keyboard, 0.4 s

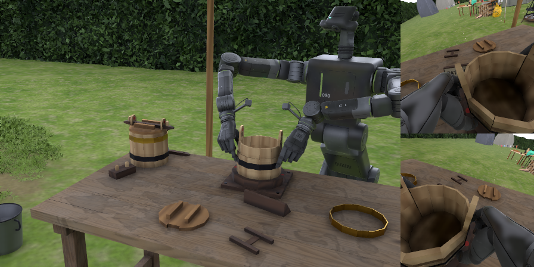R 154 535 1399, 40 91 -15, -40 3 -91, 45, tips 11 6 124, 13 88 125, 6 43 72, -10 41 64, -21 40 58. L 304 535 1331, -37 91 20, 40 -3 91, 46, tips 10 -5 124, 14 -88 125, 6 -43 72, -10 -41 65, -21 -39 59. Base. Camera 638, 0 31 95, 100 0 0

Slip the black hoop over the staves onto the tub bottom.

R> a1 f28 x4 L> d1 f27 x3
